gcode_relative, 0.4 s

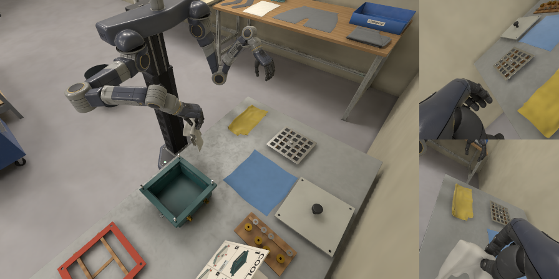R 449 -215 245, 3 6 -100, 43 90 7, 0, tips 13 36 124, 18 50 125, 4 51 125, -12 47 122, -27 49 109. L 440 315 201, 14 -3 -99, -98 17 -14, 55, tips 15 -12 124, 21 -82 126, 4 -82 126, -13 -83 122, -27 -84 109. Base. Camera 976 -631 916, -47 44 -76, 73 68 -5

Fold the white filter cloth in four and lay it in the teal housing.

T1 G91 G1 X-12.2 Y-57.4 Z17.7 A0.9 B-0.9 C-14.6 S0.0
T2 G91 G1 X0.1 Y-0.3 Z0.0 A0.0 B0.0 C0.0 S55.5
